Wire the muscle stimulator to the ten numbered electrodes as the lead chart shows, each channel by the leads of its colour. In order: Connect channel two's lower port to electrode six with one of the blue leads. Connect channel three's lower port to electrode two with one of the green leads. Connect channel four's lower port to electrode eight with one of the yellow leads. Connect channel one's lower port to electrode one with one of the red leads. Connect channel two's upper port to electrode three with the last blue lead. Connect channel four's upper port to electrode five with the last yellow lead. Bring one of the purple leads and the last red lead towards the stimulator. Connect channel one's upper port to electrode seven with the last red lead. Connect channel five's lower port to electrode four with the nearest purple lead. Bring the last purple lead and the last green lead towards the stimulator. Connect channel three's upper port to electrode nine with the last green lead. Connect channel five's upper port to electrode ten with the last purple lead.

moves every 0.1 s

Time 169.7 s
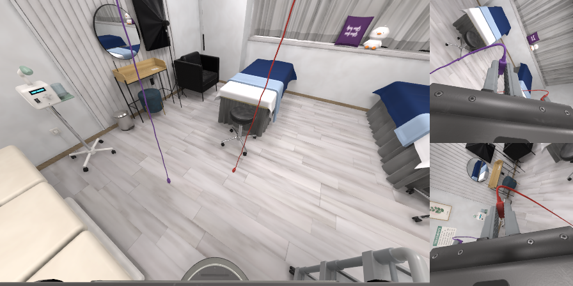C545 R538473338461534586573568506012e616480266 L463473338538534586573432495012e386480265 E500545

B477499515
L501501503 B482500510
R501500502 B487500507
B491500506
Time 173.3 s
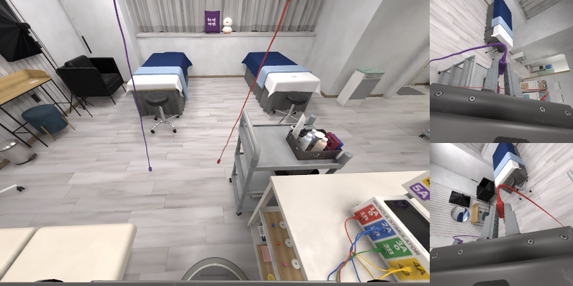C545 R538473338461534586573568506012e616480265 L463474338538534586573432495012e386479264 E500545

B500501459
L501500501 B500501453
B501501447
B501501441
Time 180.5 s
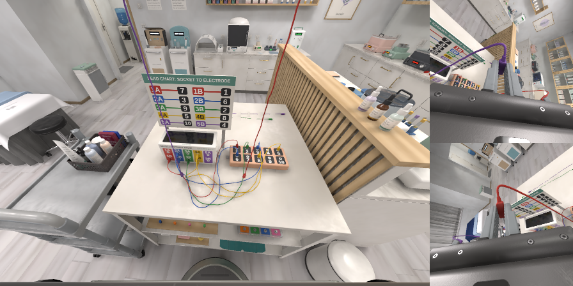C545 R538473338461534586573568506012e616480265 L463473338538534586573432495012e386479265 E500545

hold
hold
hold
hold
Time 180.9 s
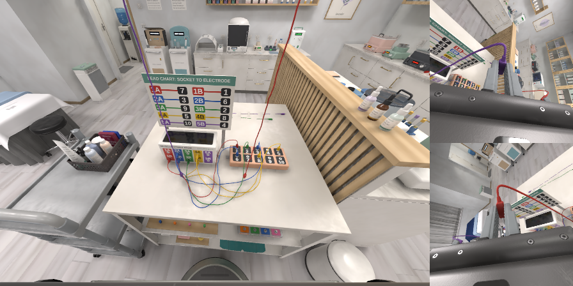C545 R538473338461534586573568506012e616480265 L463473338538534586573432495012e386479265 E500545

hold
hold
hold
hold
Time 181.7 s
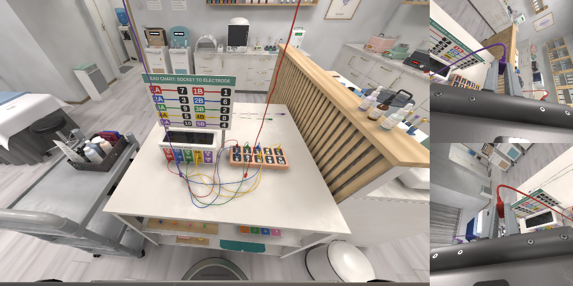C545 R538473338461534586573568506012e616480265 L463473338538534586573432495012e386479265 E500545

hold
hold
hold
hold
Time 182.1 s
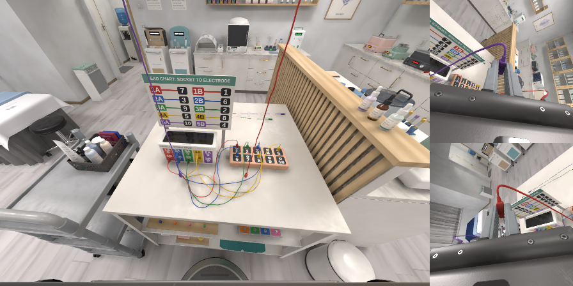C545 R538473338461534586573568506012e616480265 L463473338538534586573432495012e386479265 E500545

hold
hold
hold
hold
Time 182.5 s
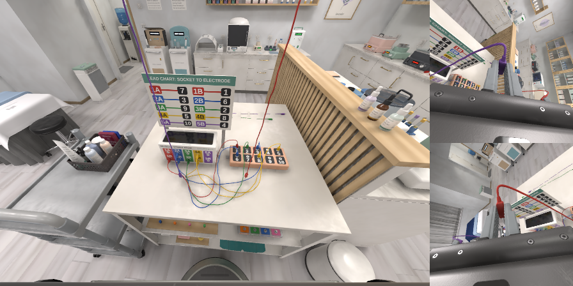C545 R538473338461534586573568506012e616480265 L463473338538534586573432495012e386479265 E500545

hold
R507501499 L494500499
R515501497 L488501499500501501500
R521502496501499500500 L482502499500502501500
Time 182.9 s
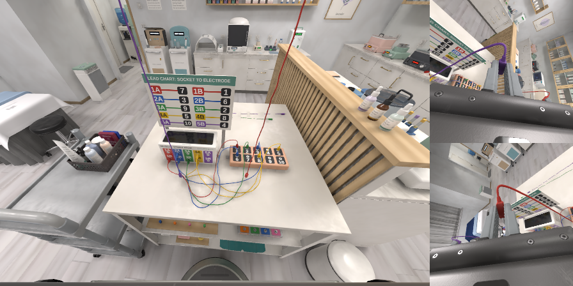C545 R542474337461534586573568506012e618481265 L460474338538535586574433494012e384480264 E500545

R526502495 L479502500500503501500
R532503495501499501500 L475503500500503501500
R536503494501499501500 L471503500500503502500
R541504493501499500500 L467504499500503502500
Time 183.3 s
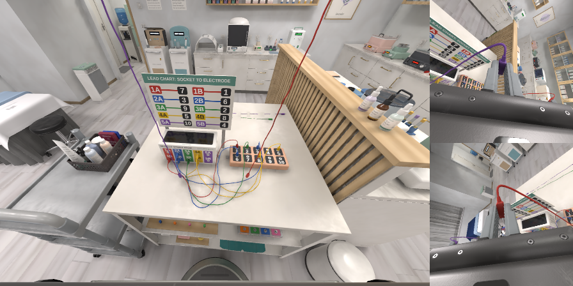C545 R556475335460532586573568509012e628488262 L449475338541535584575435491012e376486263 E500545

R546504492501499500500e530525483 L463504499500504502500
R550505491502499500500e531529481 L458504499500505502500
R553505491502499501500e530531482 L455505499500505503500
R554505491502499501500e527532483 L453506500500505503500
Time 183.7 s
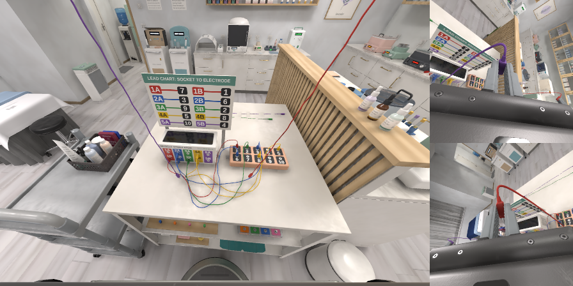C545 R577477332458530586572568512012e641500255 L431477337546537581576437485012e366496259 E500545

R555505491501498500500e524530483 L453506500500505503500
R554506492501498500500e520528484 L453506500500505503500
R555506492501499501500 L452505500500504503500
R554506491502499501500 L453505499500504502500
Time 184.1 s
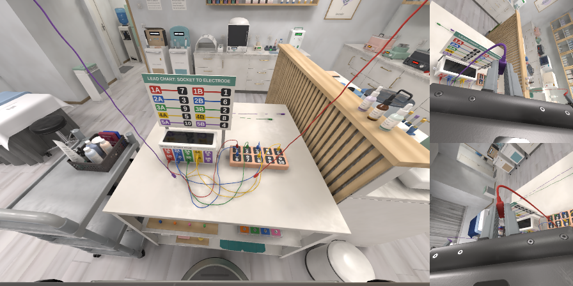C545 R600480328456528585571569515012e650513248 L411480337550539578578440480012e359503255 E500545

R553505491 L456505499501504502500
R549504492502499500500 L460505499501504502500e494506491
R544504493 L464505500500504503500e498499490
R538504494501500500500 L468503500500503502500e500496490
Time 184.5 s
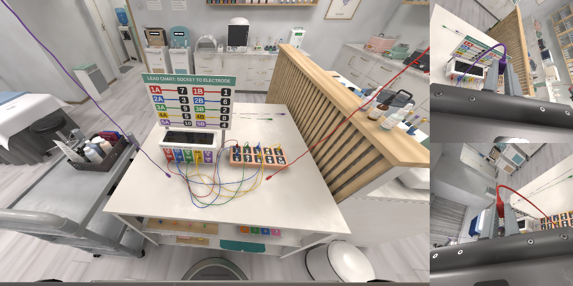C545 R620482325454525585571569518012e654520244 L395482337554540574578443474012e356506251 E500545

R534504495501500500500 L472503499500503502500e502494493
R529503496 L476503499e502494494
R523501497501500500500 L482503500500502501500e502495494
R512500498 L494510500500501501500
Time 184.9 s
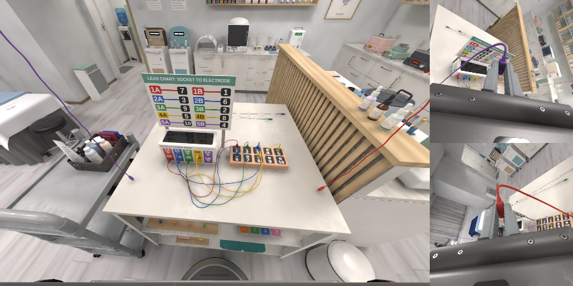C545 R631483323454524585570568519012e655521240 L386483337556540573578444471012e356504249 E500545

R504501499 L508518499
L523521497
L534520495
L545517493
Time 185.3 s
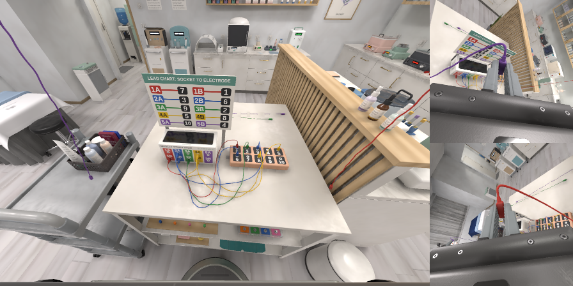C545 R631483323454524585571568519012e655521240 L397492335555541573578444472012e352512248 E500545

L553514491
L557513491
L557514491
L556517492497500499500
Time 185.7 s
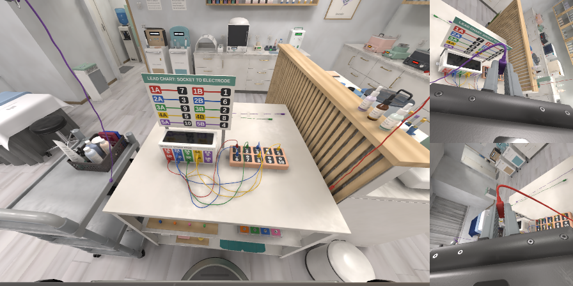C545 R631483323454524585570568519012e655521240 L420498332555541573579445473012e351514250 E500545

L554520492494498498500
L553524492492497497500
L553527492490497497500
L552529492489496497500
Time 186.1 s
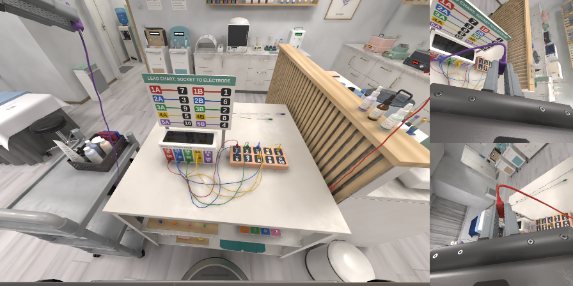C545 R631483323454524585571568519012e655521240 L442508329553548570577439484012e356508257 E500545

L550530492488496497500
L549532493487495496500
L548532493487495496500
L548533493486495496500
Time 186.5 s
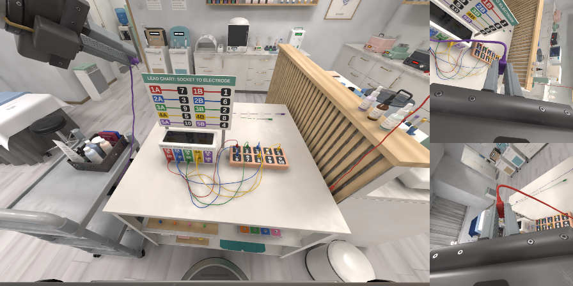C545 R631483323454524585570568519012e655521240 L462521326551558564575433501012e367498267 E500545

L548532492486494496500e539475526
L549532492485494496500e543476527
L549532492485494496500e546480529
L549532493484494495500e547487530
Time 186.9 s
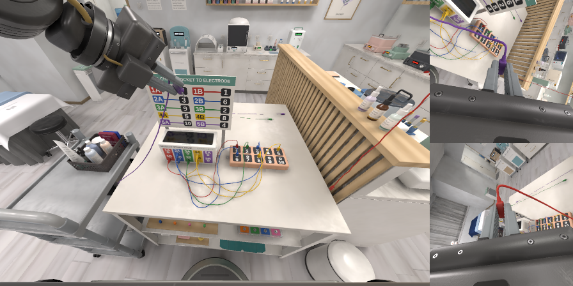C545 R631483323454524585570568519012e655522240 L483535323549568555569432522012e385489279 E500545

L548532493484493495500
L548532493483493495500
L548533493483494495500
R500499500 L548533493484494495500
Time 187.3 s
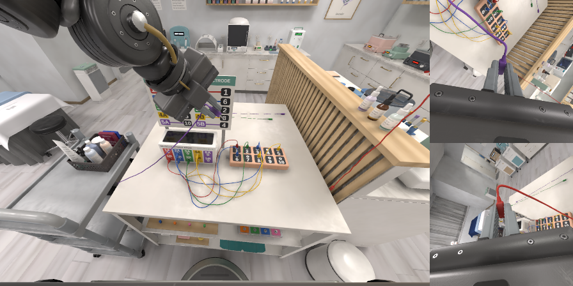C545 R631483323454524585570568519012e655521240 L503549320549576542561435545012e406487292 E500545

L547534492484493495500e548510528
L546536492483493495500e546514527
L544538493483493495500e543521527
L542539494484493495500e540528527
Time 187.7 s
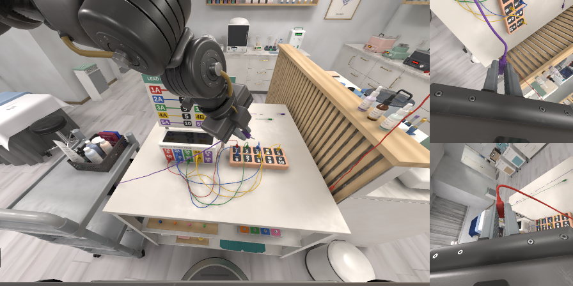C545 R631483323454524585570568519012e655521240 L523565317551582528552445566012e425493304 E500545

L540541494484494495500e537533526
L537544494484494495500e533537526
L535546495484493495500e530542525
L532548495485493495500e527545522
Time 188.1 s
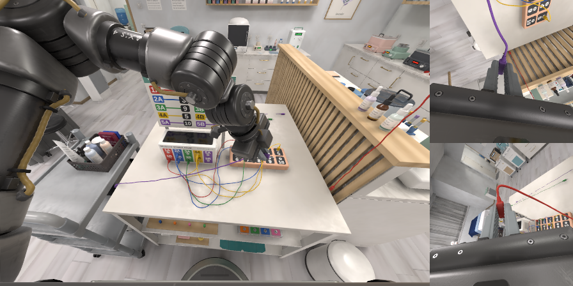C545 R631483323454524585570568519012e655521240 L539584315554583514541460582012e441508315 E500545

L530548496486494495500
L529549496486494495500
L528550496486494495500
L526552497487495496500
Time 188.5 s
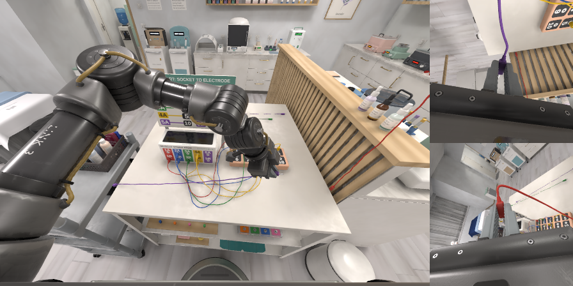C545 R631483323454524585570568519012e655521240 L551604313559581501531476592012e450529322 E500545

L524551497488495496500e516552507
L524552497488495496500e517552503
L524552497488495496500e516552500
L524552496489495496500
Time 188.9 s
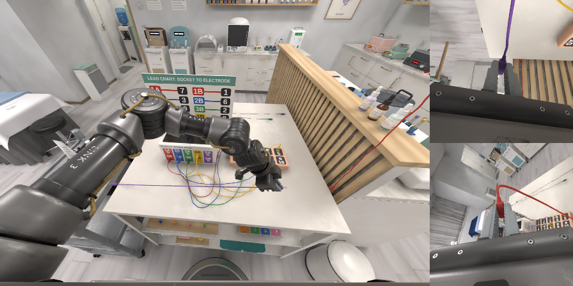C545 R631483323454524585570568519012e655521240 L561627312562578491524491597012e458551324 E500545

L524552496491496496500
L524552496493497497500
L525552495495498497500
L522552497e523540483
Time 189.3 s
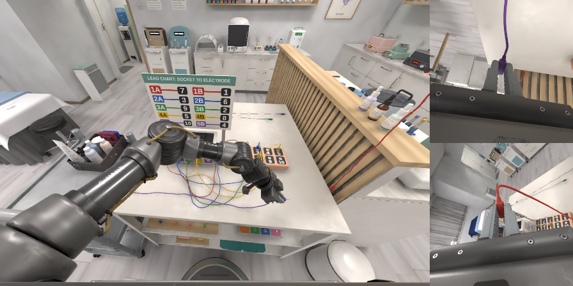C545 R631483323454524585570568519012e655521240 L571649310565575486520500598012e466572319 E500545

L518548498e523533482
L513542498e521527483
L509535499e517523485
L507526500e513517487
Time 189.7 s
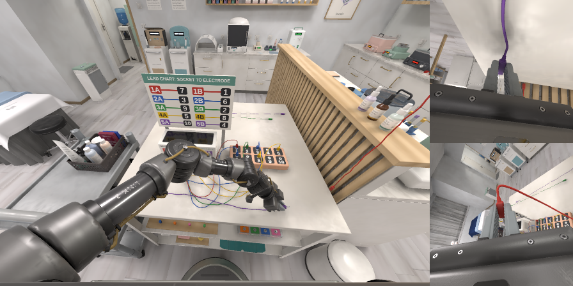C545 R631483323454524585570568519012e655521240 L577665309565574486520500598012e475584312 E500545

L506519500
L503510500
hold
hold
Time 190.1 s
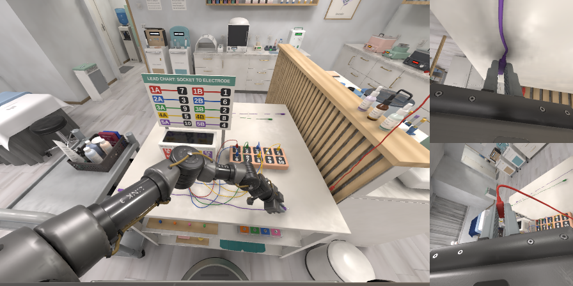C545 R631483323454524585570568519012e655521240 L578669310565575487520500598012e477588309 E500545

hold
hold
hold
hold
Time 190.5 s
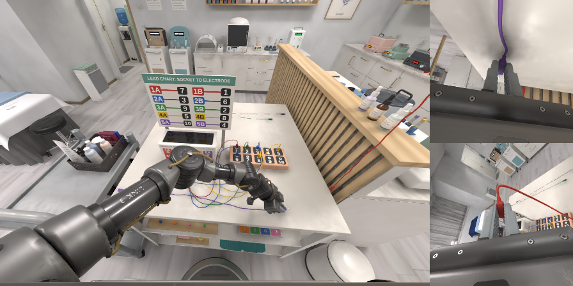C545 R631483323454524585570568519012e655521240 L578669310565575487520500598012e477588309 E500545

hold
hold
hold
L499500500500500500510
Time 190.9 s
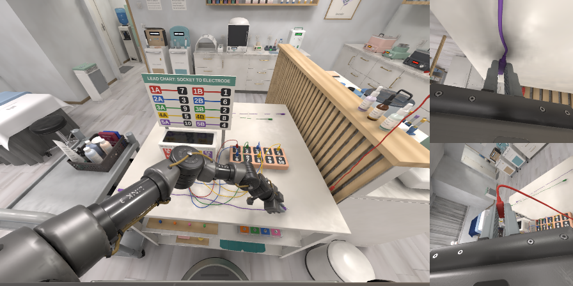C545 R631483323454524585570568519012e655521240 L578669310565575487520500598012e477588309 E500545

L500500500500500500509
L500500500
hold
hold
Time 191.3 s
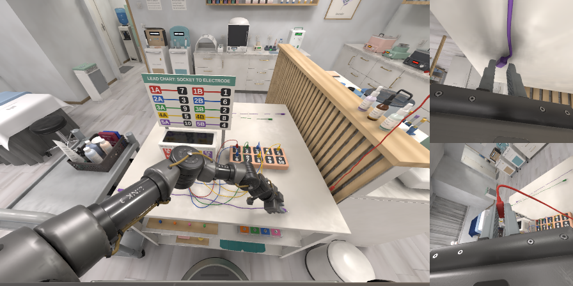C545 R631483323454524585570568519012e655521240 L578669310565575487520500598021e477588309 E500545

hold
R496504499 L496495501
R490513499 L489485502
R481520500500499500500 L479475504
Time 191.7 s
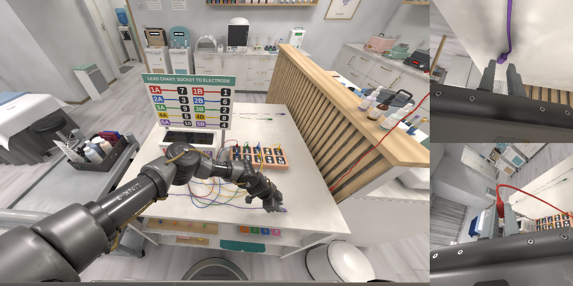C545 R629487323454524585570568519012e655524239 L575665310565575487520500598021e475586311 E500545

R471521500e507525502 L469468506
R460518500e505520504 L462465506500500501500
R450515499e502511505 L457464505500500504500
R445513498e500504504 L454464503500500506500e464462518
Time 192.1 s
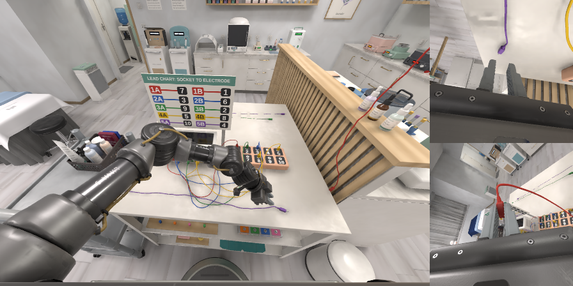C545 R612494323454524585570568519012e658532240 L559651312563577488519500598021e459575320 E500545

R443512498e499498504 L452466502500499507500e465460515
R444514499499500501500 L451469501501499507500e466463511
R445517499497500502500 L450471500501500508500e467464508
R446521499494501502500 L448472500500500508500e466462506
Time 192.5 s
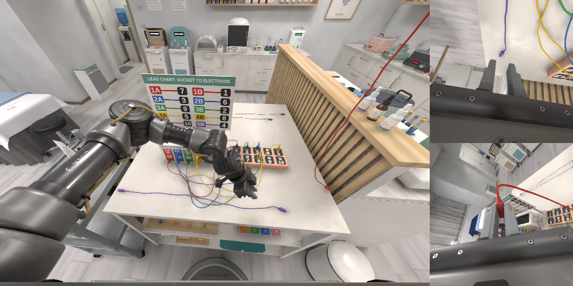C545 R589501323454526585569570516012e657529243 L539638313555583490518500598021e444560326 E500545

R447525500492502503500 L447475500500499509500
R448527500490502504500 L445478501501499510500
R449529499489502504500 L444480501501500510500
R450530499488503504500 L443483502501500510500e467468495
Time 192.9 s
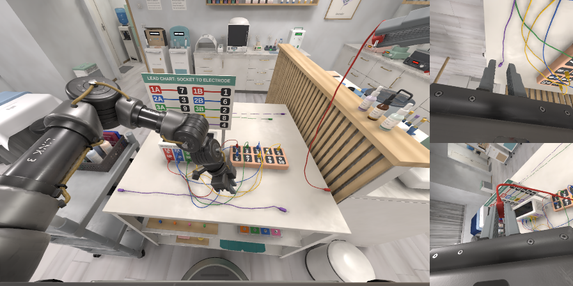C545 R567512323455536582566575503012e652518251 L516628313544589492516501599021e430545326 E500545

R451531499488503505500 L442486503501499511500e468469493
R451531499487503506500e472462525 L441488504501499511500e468471491
R451532499486503506500e466458521 L440489504501499511500e468474489
R450530499486503505500e459448508 L440489504501499511500e469475487
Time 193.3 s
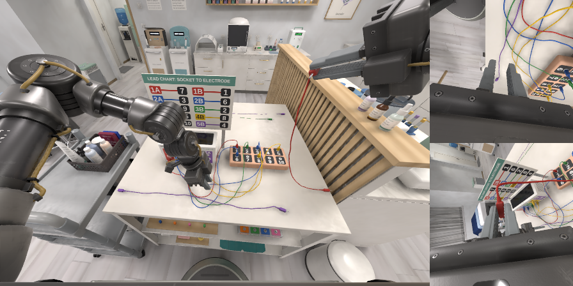C545 R547526322456547576559579485012e639501261 L492623315531595495515501599021e416533322 E500545

R450529499486503505500e453450507 L440491504501499512500e470478486
R450528498485504506500e451461520 L440491504501499512500e471479485
R450528499485504507500e449472532 L440492505501499512500e471481484
R450528500484504507500e447479535 L440492506501499511500e471483483
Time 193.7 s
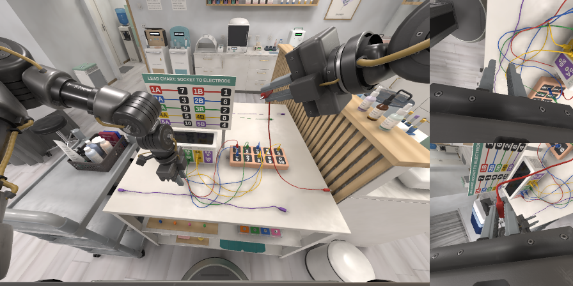C545 R526538322455559567551579465012e619484269 L467619317515599497513501599021e403525316 E500545

R449528501484504507500e447485534 L440494506501499511500e471485482
R449528500484504507500e449492533 L440495505501498511500
R449527499484504507500 L440495505501498511500
R450528498484504507500 L440495505501499511500
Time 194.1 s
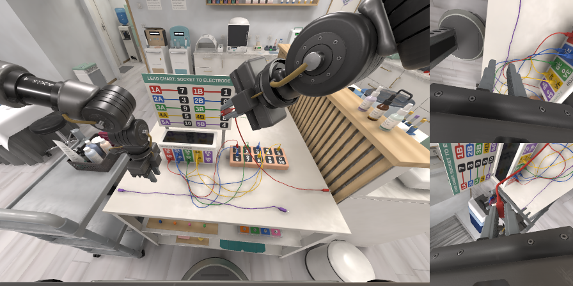C545 R504550322453569555541572444012e597479283 L442617319501600499511501599021e391520308 E500545

R451530499484504507500 L440497505501499511500
R452531500484503507500 L440500505501499510500e475498481
R452533500484504507500 L440502506501499510500e475500481
R455535500484504507500 L441505506501499509500e476505482
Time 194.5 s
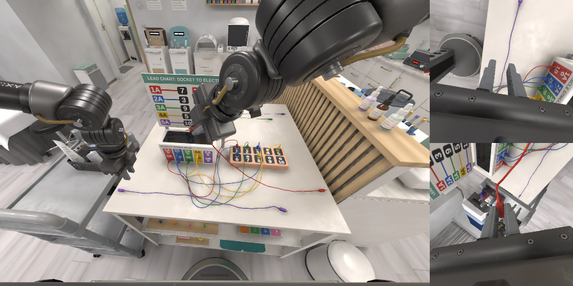C545 R484564322449576541531560426012e578485297 L418617321488599500509501600021e379519299 E500545

R457537499485504506500 L441508504501499509500e475508482
R460540499485504507500 L443510504501499508500e476510482
R463543500485504507500 L447511504501499507500e478512483
R466546501485504507500 L453511504501499506500e481512485
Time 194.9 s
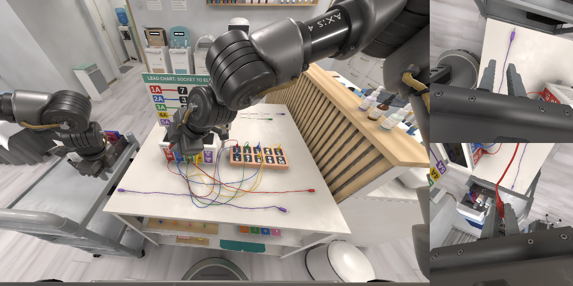C545 R467581321444579526521544413012e564500310 L395621322478597501508501600021e369523292 E500545

R469547501485503506500 L463510503501500505500e487508489
R472548500486503506500 L477507502e492506493
R473549500487504506500 L490503501
R475549500488504506500e484552517
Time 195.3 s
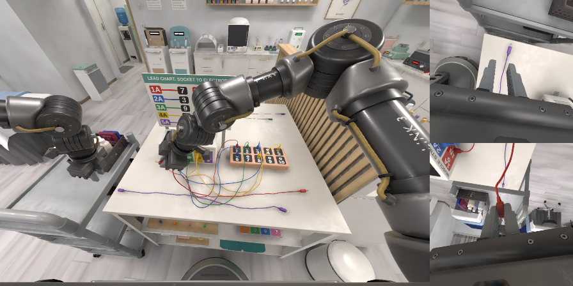C545 R454602321439578513513526404012e555521320 L386624323475597502508500600021e365526288 E500545

R476550500488503506500e485552513 L501499500500500501500
R477551501488503505500
R478551501489503505500
R478551501490503505500
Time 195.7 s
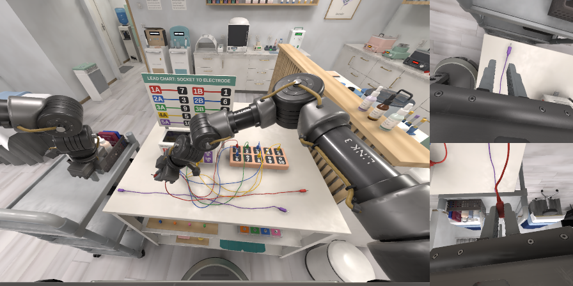C545 R444623321434575502508510401012e548543324 L386624323474597502508500600021e365526288 E500545

R478552501491503504500e486554499
R479553501493502503500e482549495 Le499501500
R480553501495501502500e480547491 L500500499
R481551501498501502500e479543488
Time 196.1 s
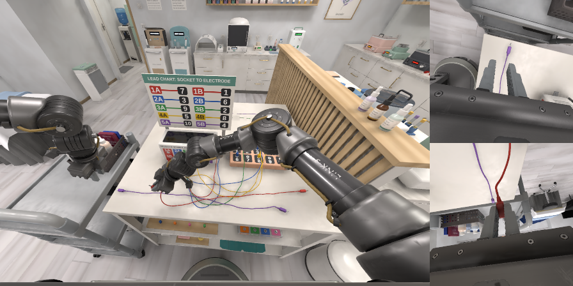C545 R435645321431572496505500400012e540565322 L386624323474597502508500600021e365526288 E500545

R483551500
R485544501e483541484
R488538501e485537484
R491530502
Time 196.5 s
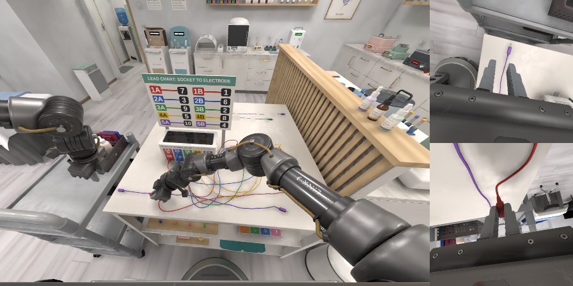C545 R428662321430572497505500400012e532581316 L386624323474597502508500600021e365527288 E500545

R493522501
R495514501500500500500
hold
hold
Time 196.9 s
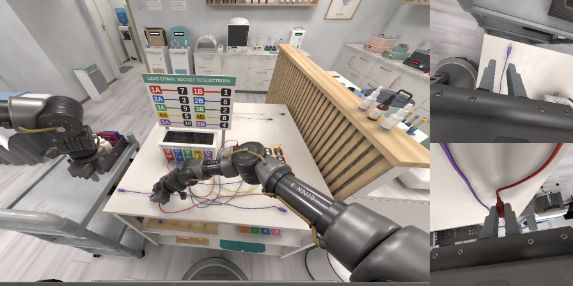C545 R426667321430572497505500400012e529586312 L386624323474597502508500600021e365527288 E500545

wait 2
R501501500500500500510
R501501500500500499509
hold
R500500500500500500500
